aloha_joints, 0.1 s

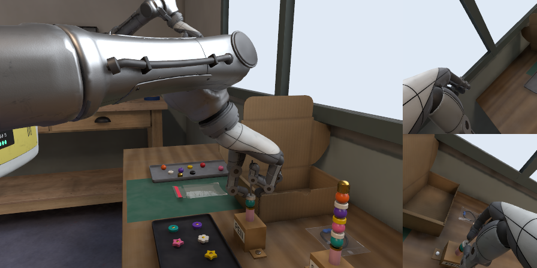R joints 75 67 -64 101 -112 65 -122, 659 -198 97, 0 12 -99, 100 0 0, 4, tips 17 35 122, 20 63 124, 7 49 68, -11 47 61. L joints 61 100 -27 115 94 -83 38, 548 460 338, 0 0 -100, -100 0 0, 104, tips 9 10 133, 25 -112 135, 6 -113 135, -11 -113 131. Torso joints 578. Camera 559 -678 323, 2 97 -23, 100 -2 0
[1.058, 1.743, -0.463, 2.003, 1.647, -1.447, 0.657, 1.00, 0.009, 0.010, 0.133, 0.025, -0.112, 0.135, 0.006, -0.113, 0.135, -0.011, -0.113, 0.131, 1.310, 1.161, -1.114, 1.760, -1.953, 1.140, -2.132, 0.04, 0.017, 0.035, 0.122, 0.020, 0.063, 0.124, 0.007, 0.049, 0.068, -0.011, 0.047, 0.061, 0.578]

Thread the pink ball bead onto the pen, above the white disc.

[1.058, 1.743, -0.463, 2.003, 1.647, -1.447, 0.657, 1.00, 0.009, 0.010, 0.133, 0.025, -0.112, 0.135, 0.006, -0.113, 0.135, -0.011, -0.113, 0.131, 1.315, 1.161, -1.112, 1.759, -1.949, 1.144, -2.133, 0.14, 0.016, 0.027, 0.122, 0.019, 0.073, 0.123, 0.007, 0.047, 0.076, -0.011, 0.046, 0.067, 0.578]
